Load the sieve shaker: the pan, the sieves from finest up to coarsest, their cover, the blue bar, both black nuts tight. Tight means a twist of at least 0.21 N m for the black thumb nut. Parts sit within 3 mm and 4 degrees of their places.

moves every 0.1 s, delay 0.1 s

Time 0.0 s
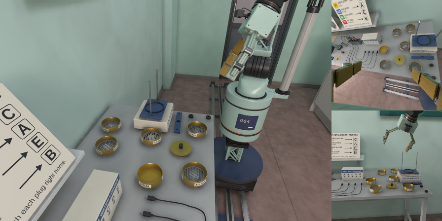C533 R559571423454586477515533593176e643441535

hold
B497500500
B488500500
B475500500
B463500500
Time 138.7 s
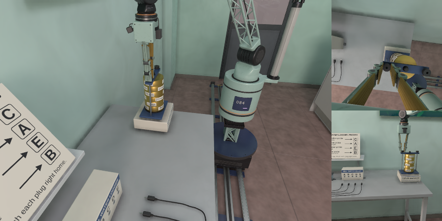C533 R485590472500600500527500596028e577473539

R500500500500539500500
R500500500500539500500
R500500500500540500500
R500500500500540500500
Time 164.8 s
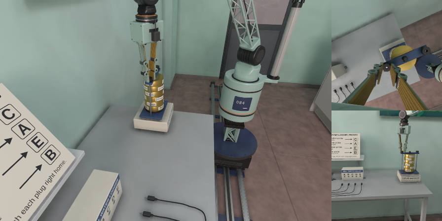C533 R485591472500600500574500568027e577473539

R500500500500539500500
R500500500500540500500
R500500500500540500500
R500500500500540500500
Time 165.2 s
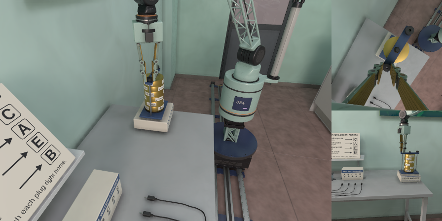C533 R485591472500600500599500513027e577473539

R500500500500540500500
R500500500500540500500
R500500500500540500500
R500500500500540500500
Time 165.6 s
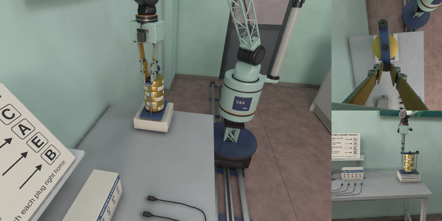C533 R485591472500600500588500453027e577473539

R500500500500540500500
R500500500500540500500
R500500500500540500500
R500500500500540500500
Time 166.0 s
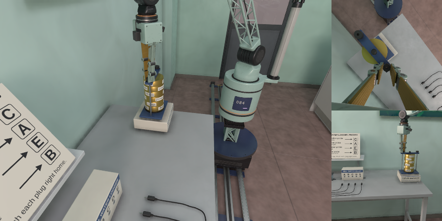C533 R486591472500600500545500411027e577473539

R500500500500541500500
R500500500500541500500
R500500500500540500500
R500500500500541500500
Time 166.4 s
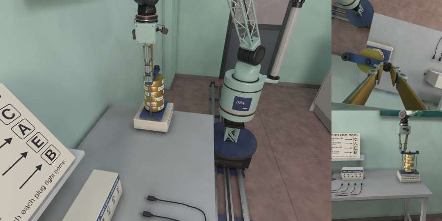C533 R486591472500600500485500401027e577473538

R500500500500541500500
R500500500499541500500
R500500500499541500500
R500500500500542500500
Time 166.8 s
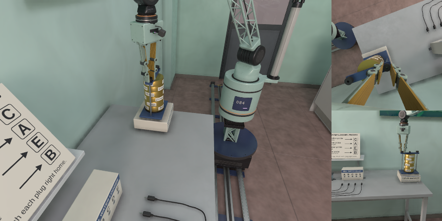C533 R486591472500600500431500427027e577473538

R500500500500542500500
R500499500500541500500
R500499500500535500500
R500499500500525500500
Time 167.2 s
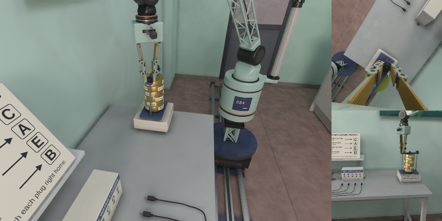C533 R485592472500600500402500480027e577473538

R500499500500518500500
R500499500500512500500
R500499500500507500500
R500499500500504500500
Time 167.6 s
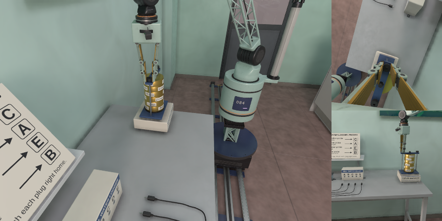C533 R485592472500600500400500502027e577473538

hold
hold
R500499501499501500514
hold
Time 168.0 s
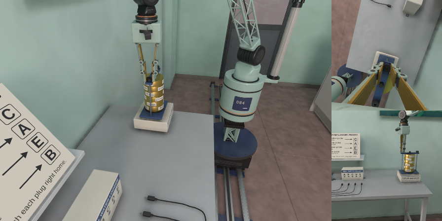C533 R485592472500600500400500504027e577473538

hold
hold
hold
hold
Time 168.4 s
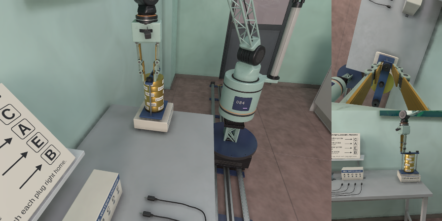C533 R485592472500600500400500505042e577473539

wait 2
R500492499500493500500
R500483500500485500500
R501480506501477500500
R502482512500471500500
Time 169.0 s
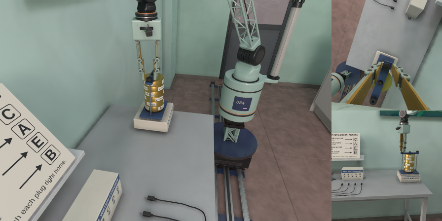C533 R486588472500600500400500493042e578472539

R504489519500468500500
R505496525500467500500
R505500526501467499500
R504500527501468499500
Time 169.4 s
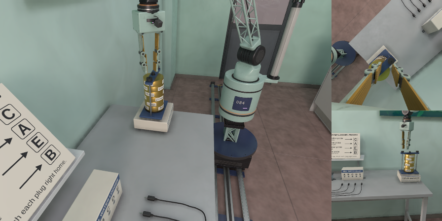C533 R487583480499600499415499448042e582468545

R505499527501468500500
R506499527501467500500
R505499526501467500500
R504499527501468500500
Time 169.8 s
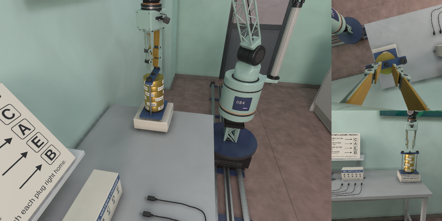C533 R490583492500600499451499413042e585463552

R506499527501468499500
R505500526501468499500
R504503524501468500500
R504506521501470500500
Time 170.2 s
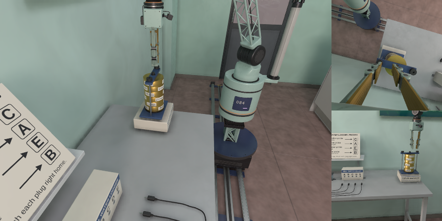C533 R492583504500600499499499400042e589460559

R503510514501475500500
R501515506501481500500
R500516502502486500500
R500514501501490500470
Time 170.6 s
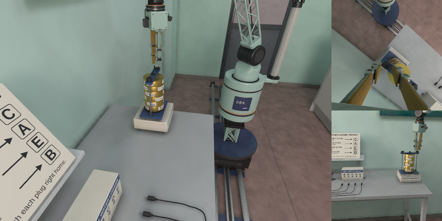C533 R493587510500600499538499408042e590459562

R500507500500495500500
R500502500
hold
hold
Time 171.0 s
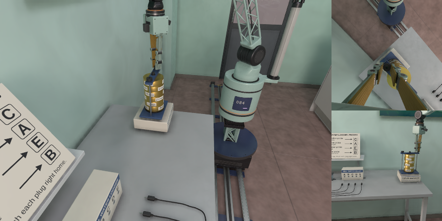C533 R493591510500600500547500412028e589459561

hold
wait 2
R500500500500517500500
R500500500500535500500
R500500500500541500500
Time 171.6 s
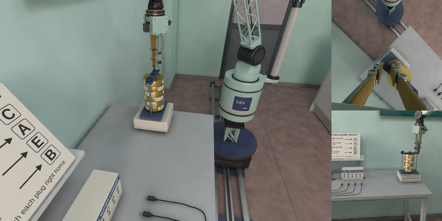C533 R493591510500600500537500407028e589459561

R500500500500540500500
R500500500500540500500
R500500500500540500500
R500500500500540500500
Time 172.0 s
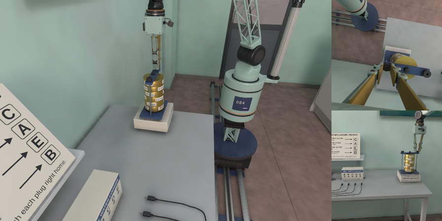C533 R493591510500600500476500403028e589459561

R500500500500540500500
R500500499500534500500
R500500499500524500500
R500500499500515500500
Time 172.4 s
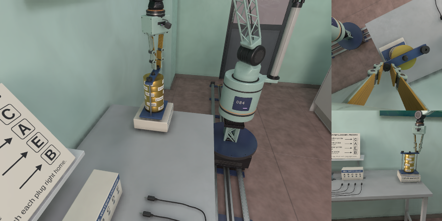C533 R493591510500600500427500432028e589459561

R500500499500510500500
R500500499500506499500
hold
hold
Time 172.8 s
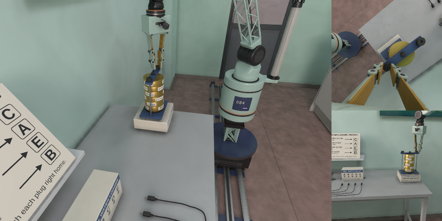C533 R493591510500600500416500446028e589459561

R500500499500517500500
R500500499500535500500
R500500499500540500500
R500500499500540500500
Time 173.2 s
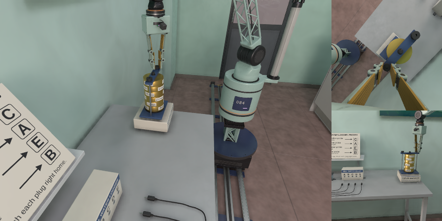C533 R493591510500600500405500470028e589459561

R499500500500541500500
R499500500500541500500
R500500500500541500500
R500500500500540500500
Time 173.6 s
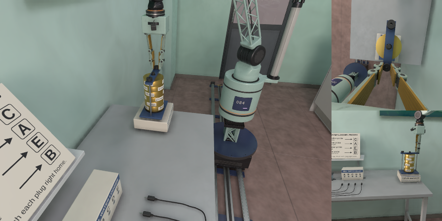C533 R493591510500600500405500531027e589460560

R500500500500531500500
R500500500500521500500
R499500500500514500500
R499500500500509500500
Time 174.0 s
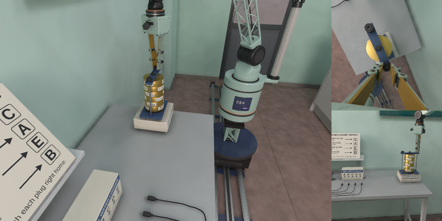C533 R493591510500600500429500570027e589460560

hold
hold
R500500500500502501515
hold
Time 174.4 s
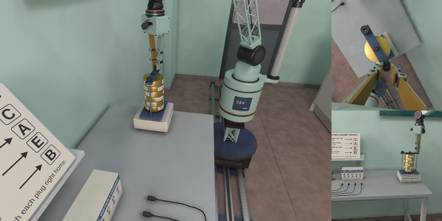C533 R493591510501600500434500575027e588460560

hold
hold
R500500500500500500500
hold
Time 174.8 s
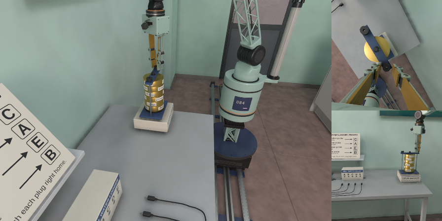C533 R493591510500600500435500576042e589459561

hold
hold
R500487500500495500500
R501474500500488500500
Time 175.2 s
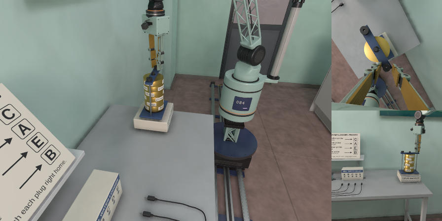C533 R493591510500600500434500575042e589459560

R506466499500478500500
R512467497500470500500
R518474496500466499500
R522482496500465499500
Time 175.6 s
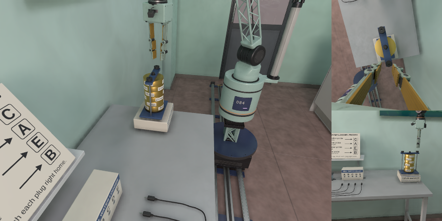C533 R497576509499600500411499546042e595456563

R524490495501464499500
R526491495501464499500
R526492495500465499500
R526492495500465499500
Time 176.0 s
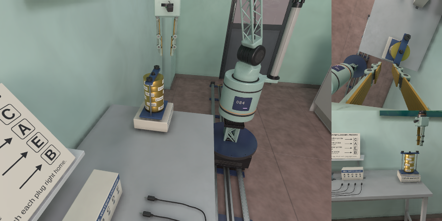C533 R507572507499600500400499492042e604453565

R526492495500466499500
R522493495500469499500
R516494498500477498500
R511496498500485498500
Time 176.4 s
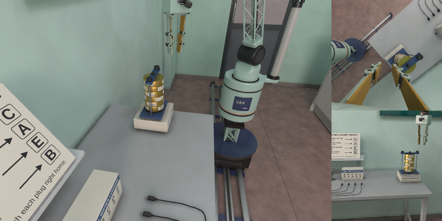C533 R518568505499600500416499445042e612449567

R505498499500493499500
hold
hold
hold
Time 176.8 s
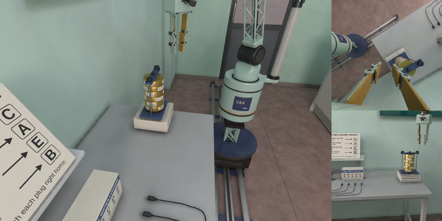C533 R520567505499600500422499437042e614449568

hold
hold
hold
hold
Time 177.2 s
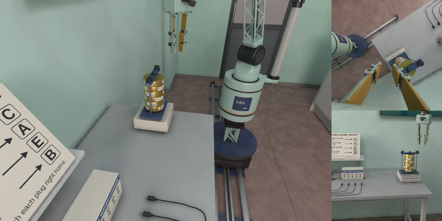C533 R520567505500600500422500437042e614449568

hold
hold
hold
hold
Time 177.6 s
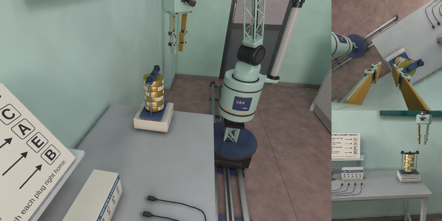C533 R520567505500600500422500438042e614449568

done
